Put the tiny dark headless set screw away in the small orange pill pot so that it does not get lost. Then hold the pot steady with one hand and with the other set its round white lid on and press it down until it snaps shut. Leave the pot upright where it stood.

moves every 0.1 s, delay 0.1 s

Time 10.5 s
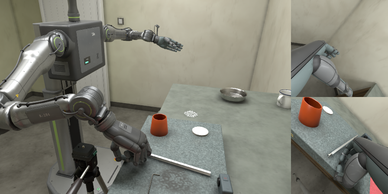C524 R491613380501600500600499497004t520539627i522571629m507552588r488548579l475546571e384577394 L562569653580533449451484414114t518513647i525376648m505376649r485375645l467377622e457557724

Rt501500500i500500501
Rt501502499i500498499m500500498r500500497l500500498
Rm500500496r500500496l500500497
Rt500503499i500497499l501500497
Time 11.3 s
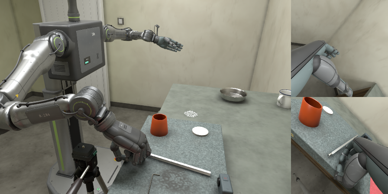C524 R491613380500600500600500497002t520540627i522570628m508552582r488548573l475547566e383577394 L562569653580533449451484414114t518513647i525376648m505376649r485375645l467377622e457557724

hold
R497502500
R497499500m500501498r499501498l500501498
R497495500
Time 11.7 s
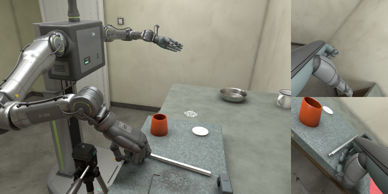C524 R491613380500600500600500497002t520540627i522570628m508552578r489548570l475547564e383577394 L562569653580533449451484414114t518513647i525376648m505376649r485375645l467377622e457557724

R498491499
R499488500t501503499r500502499l500501499
R499486500
R499486501
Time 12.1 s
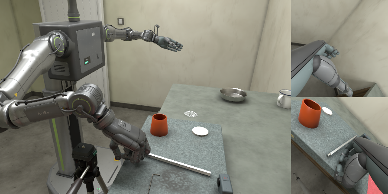C524 R490610380500600500600500497003t521540627i522570629m508553577r488550569l474549562e383575394 L562569653580533449451484414114t518513647i525376648m505376649r485375645l467377622e457557725

R499485501
R499484501
R499488500
hold
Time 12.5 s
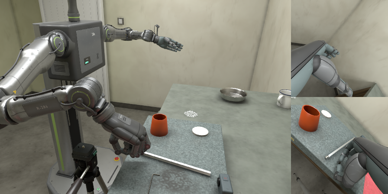C524 R490606380500600500600500497003t521540627i522570629m508553577r488551568l474549562e383572393 L562569653580533449451484414114t518513647i525376648m505376649r485375645l467377622e457556725

hold
hold
R500490502499499499500
R501482504497497498500
R504477510494492496500
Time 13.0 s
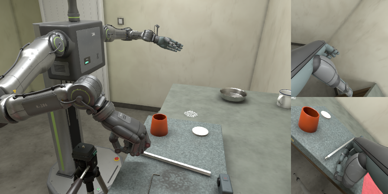C524 R490605380500600500600500498003t521540627i522570629m508553577r488551568l474549562e383571392 L562569653580533449451484414114t518513647i525376648m505376649r485375645l467377622e457556725

R507479518491488494500
R512481526489485492500
R516483532488483491500
R520483537488482491500
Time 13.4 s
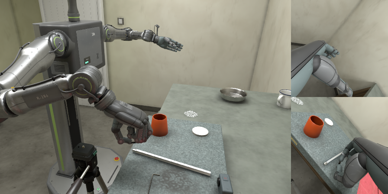C524 R493597385507599491599494510003t521540627i522570629m508553577r488551568l474549562e383567392 L562569653580533449451484414114t518513647i525376648m505376649r485375645l467377622e457557725

R522484541489481491500
R523484545490481491500
R524485547490481491500
R524486549490480492500
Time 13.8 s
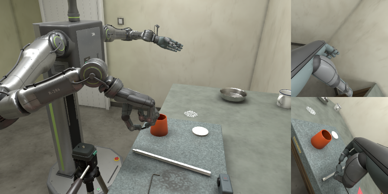C524 R501592397520596480594487532003t521540627i522570629m508553577r488551568l474549562e388572393 L562569653580533449451484414114t518513647i525376648m505376649r485375645l467377622e457557724

R524487549491480492500
R523489546491479493500
R521493541491480494500
R516502531492482496500
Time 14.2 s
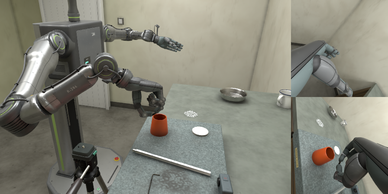C524 R511587414534591475582484555003t521540627i522570629m508553577r488551568l474549562e400581396 L562569653580533449451484414114t518513647i525376648m505376649r485375645l467377622e457557724

R510512521493485497500
R504519511496490498500
R500521504
R499515501
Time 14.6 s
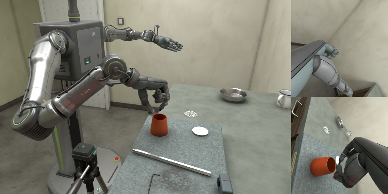C524 R516589422542587475570486570003t521540627i522570629m508553577r488551568l474549562e407589401 L562569653580533449451484414114t518513647i525376648m505376649r485375645l467377622e457556725

hold
R499502500
hold
hold
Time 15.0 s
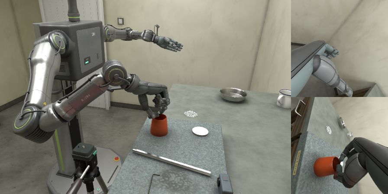C524 R516594423543587475568486572003t521540627i522570629m508553577r488551568l474549562e406591402 L562569653580533449451484414114t518513647i525376648m505376649r485375645l467377622e457556725

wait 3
R498500499
hold
hold
R499499500
hold
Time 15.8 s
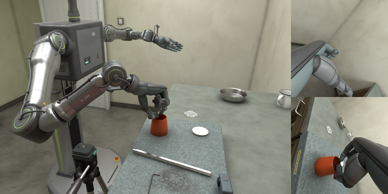C524 R516594422543587475568486572003t521540627i522570629m508553577r488551568l474549562e406591402 L562569653580533449451484414114t518513647i525376648m505376649r485375645l467377622e457556725

hold
Rt499502500i500498500
Rt500499500i500499500
Ri500501500
hold
Rt501499500i500502500
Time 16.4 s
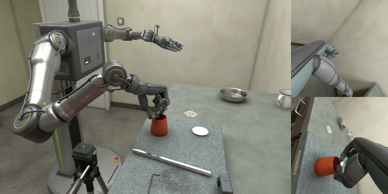C524 R516594422543587475568486572003t520540628i522569629m508553577r488551568l474549562e406591402 L562569653580533449451484414114t518513647i525376648m505376649r485375645l467377622e457556725

Rt500496500i499505500m500499504r500499502l500499502
Rt500494500i499507500m500500507l500500504
Rm500499508r500497505l500499504
Rm500500507r500497505l500499504
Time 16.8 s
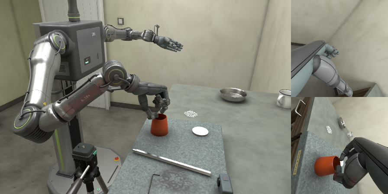C524 R516594422543587475568486572009t521536627i521574629m508552581r488550570l474548563e406591402 L562569653580533449451484414114t518513647i525376648m505376649r485375645l467377622e457556725

Ri500501501r500497505
R499494500r500500502l501500502
R499485500m500500501r500500502l501500502
R499478500m500500501r500500502
